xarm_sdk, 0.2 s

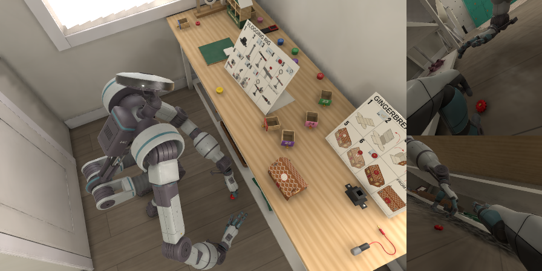R 370 -515 63, 61 33 -72, 73 10 67, 25, tips 72 128 92, 38 177 119, 7 170 142. L 484 -315 65, 0 -5 -100, 4 100 -5, 32, tips 24 -22 136, 24 -94 137, 9 -54 93. Base. Camera 91 -842 1915, 22 48 -85, 84 -54 -9
right.set_servo_cartesian([370.4, -514.9, 63.3, 136.8, -10.4, 107.2])
right.set_gripper_position(180)
right.move_thumb(72.4, 127.6, 92.4)
right.move_index(37.9, 176.9, 119.5)
right.move_middle(6.5, 169.6, 142.1)
left.set_servo_cartesian([483.6, -315.3, 65.3, -176.9, -0.1, 177.9])
left.set_gripper_position(227)
left.move_thumb(23.5, -22.2, 135.5)
left.move_index(23.8, -94.3, 137.3)
left.move_middle(8.6, -54.2, 92.8)
base.move(0.0, 0.0, 0.0)

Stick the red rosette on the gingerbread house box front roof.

right.set_servo_cartesian([370.3, -514.8, 63.1, 136.8, -10.5, 107.2])
right.set_gripper_position(177)
right.move_thumb(72.2, 128.1, 91.8)
right.move_middle(6.4, 169.5, 142.1)
left.set_servo_cartesian([480.9, -328.4, 48.3, -177.6, 0.1, 177.9])
left.set_gripper_position(225)
left.move_thumb(23.5, -22.0, 135.5)
left.move_index(23.6, -94.4, 137.2)
left.move_middle(8.6, -54.2, 92.4)
